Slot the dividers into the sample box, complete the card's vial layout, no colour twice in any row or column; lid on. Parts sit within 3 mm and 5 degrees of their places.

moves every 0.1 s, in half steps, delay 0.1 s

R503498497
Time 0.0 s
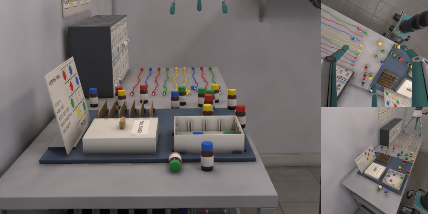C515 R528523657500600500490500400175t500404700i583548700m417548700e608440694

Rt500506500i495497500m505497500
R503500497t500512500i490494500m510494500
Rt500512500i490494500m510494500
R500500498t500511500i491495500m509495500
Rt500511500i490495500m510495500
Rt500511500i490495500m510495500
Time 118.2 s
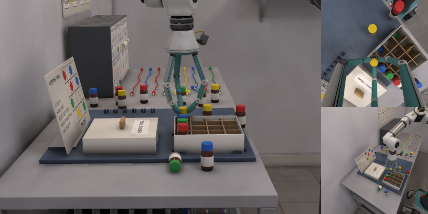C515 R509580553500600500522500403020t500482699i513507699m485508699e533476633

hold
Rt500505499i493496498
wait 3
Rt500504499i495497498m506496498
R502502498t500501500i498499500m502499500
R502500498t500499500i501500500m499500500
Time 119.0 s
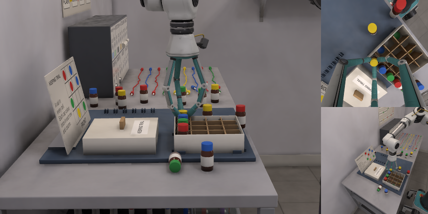C515 R509582553500600500522500403021t500482699i514507699m485508699e532477633

R500496498t500499500i501501500m499501500
R500482502t500498500i502501500m499501500
R493466511t500497500i502501500m498501500
R481456537500502500500t500494500i506504500m495503500
R464456566500504500500t500493500i508505500m493504500
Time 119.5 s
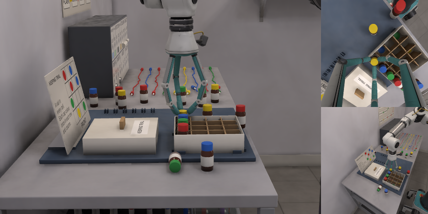C515 R508580554500600500522500402027t500479699i516509699m483510699e533476633

R449468595500508500500
R439480613500510500500
R435490625500512500500
R432494628502512500500e518508582
R432498628502512500500e520510581
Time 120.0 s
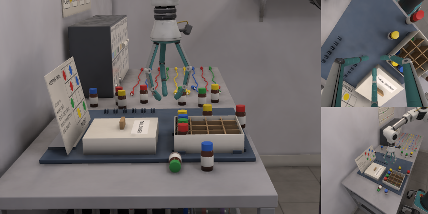C515 R498575574500600500517500401042t500472699i524513699m476514699e535475648

R430498626502512500500e520512572
R432498626502512500500
R430498628500512500500
R432498628500512500500
R432498628500512500500
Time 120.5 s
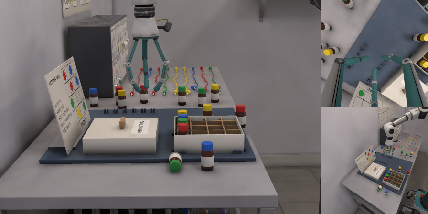C515 R483575599501600500509500400042t500472699i524513699m476514699e539477663

R432498628502512502500
R432496626502512502500
R435498621502512500500
R440502611502512500500
R450510593
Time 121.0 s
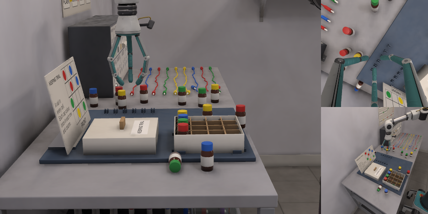C515 R470575624500600500500500400042t500472699i524513699m476514699e542482672

R460516575502506502500
R474522550
R485522529
hold
R500508502500500500500
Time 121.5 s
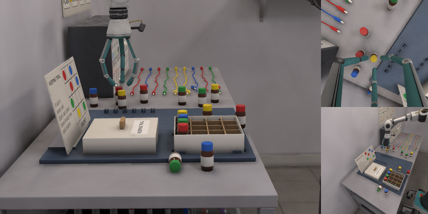C515 R463578637500600500497500400042t500472699i524513699m476514699e542487675

hold
hold
hold
R500508498t500502500i498499500m502499500
R502518498t500504500i496498500m504498500
R502526498i496498500
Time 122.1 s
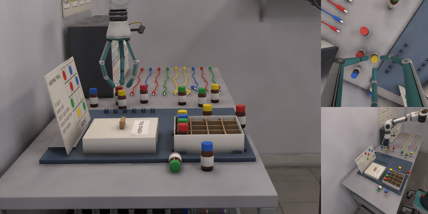C515 R462580637500600500497500400040t500473699i523513699m477513699e542488675

R502528498t500504500i496498500m504498500
R502526498t500504500i496498500m504498500
R502520498t500504500i496498500m504498500e495510495
R502512498t500504500i496498500m504498500
Rt500504500i496498500m504498500
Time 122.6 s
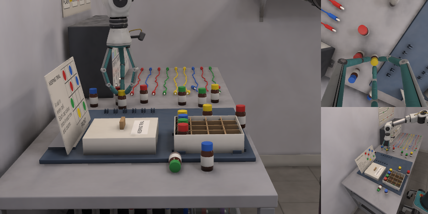C515 R462586637500600500497500400026t500480699i516510699m483510699e541490674

R502500498t500504500i496497500m503498500
Rt500501500i498499500m501499500
Rt500504499i493496498m506496498
Rt500508497i488493495m512493495
Rt500509497i487492495m513493495
hold
R502494498t500510497i485492494m514492495
R503480497t500514495i481489492m519489493
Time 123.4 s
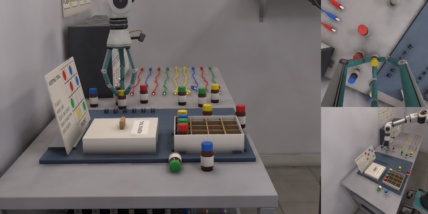C515 R462586637500600500497500400020t500483699i514508699m486508699e541490674

R503458495i480489492m519489492
R507430485t500514495
R514412474m519488492
R520406457500498500500i481488491
R530410441
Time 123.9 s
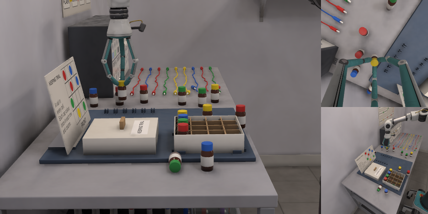C515 R463576635500600500497500400019t500484698i513508699m486508699e542486674

R538420423500494500500
R546434406500492498500
R554446389500492498500
R559458376500492498500
R565472367500492500500e490464453
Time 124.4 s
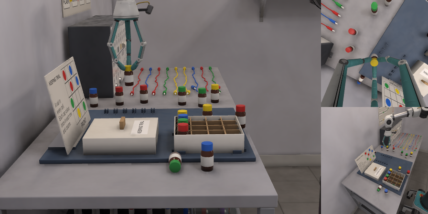C515 R471562619500600500501500400019t500484698i513508699m486508699e543477671

R566480363500490500500e487470448
R569488362500490500500
R568494364500490500500
R569496362500490500500
R568498364500492500500
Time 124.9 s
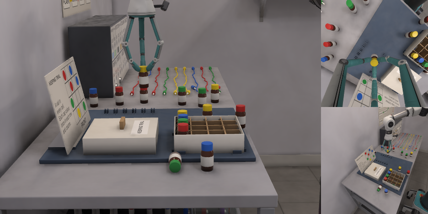C515 R484559593500600500507500400019t500484698i513508699m486508699e541470660

R569498362498492500500
R569498362498490500500
R567498361498490500500
R567498361500490500500
R569498362500492500500
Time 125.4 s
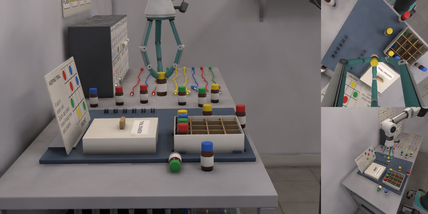C515 R497559566500600500514500401019t500484698i513508699m486508699e537468645

R568498364500492500500
R568498364498490500500
R568502364498490500500
R564512371498492500500
R558522382500492500500
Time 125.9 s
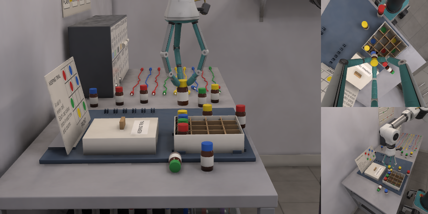C515 R510560539500600500520500402019t500484698i513508699m486508699e536467624

R546536406
R535546430
R522546458
R513538478e500514475
R506524491i481489493m520489492e498510489
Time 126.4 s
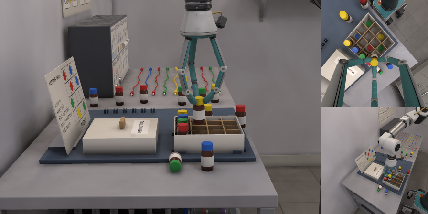C515 R517567523501600500523500403019t500484698i513508699m486508699e536472608

hold
hold
hold
R502498500
hold
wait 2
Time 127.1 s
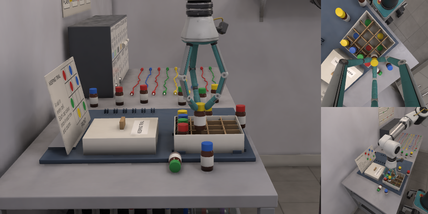C515 R518570523500600500523500403019t500484698i513508699m486508699e536472607

R502508500t500511497i484491494m516490494
R502518500t500509498i486492495m514491495
R502534500t500507498i488493495m512492495
R502542498i489494496m511493496
R502548498t500507498i490495496m510494496
R502546498t500506499i491496497m509495497
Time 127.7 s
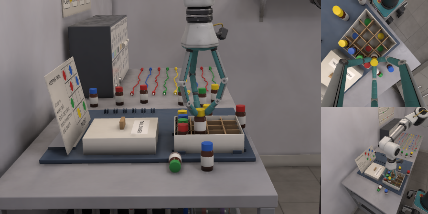C515 R518574523501600500523500403020t500483699i514508699m486508699e535475606

R502538498
R502530498i492495497
Ri492496497m508495497
R502508500
Rt500506498m508496497
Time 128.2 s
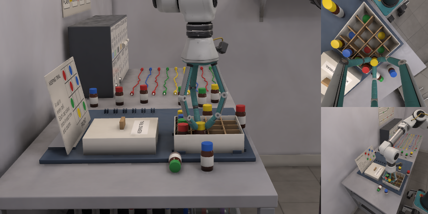C515 R518581523501600500522500403020t500482699i514508699m486508699e534478605

Ri493496497
hold
Rt500505498
hold
hold
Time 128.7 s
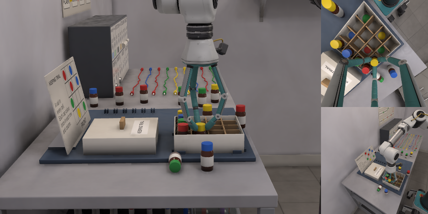C515 R518582523500600500523500403020t500483699i514508699m486509699e534479605

R502500498t500503500i496498499m504497499
Rt500500501i500501500m500500501
Rt500499500i501501500m499501500
R502496498t500499500i501501500m499501500
R500482500t500498499i502501499m498501499
R500464502t500497500i502501500m498501500
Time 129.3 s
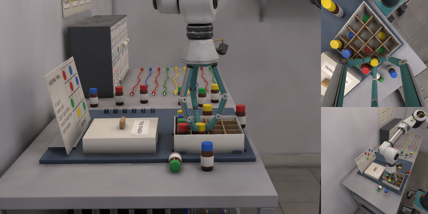C515 R518582523500600500523500403024t500481699i516509699m484509699e534479605

R492454519t500492500i508504500m493504500
R482456543
R466468576m494503500
R455482605t500498500
R447490625
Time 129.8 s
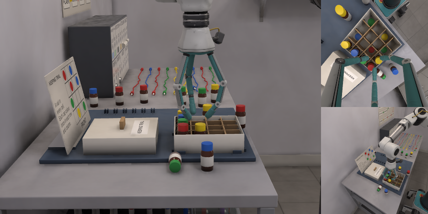C515 R515575528500600500523500403041t500473699i523513699m477513699e534475611

R443496633
R440498636
R440498636
R440498636
R440498636
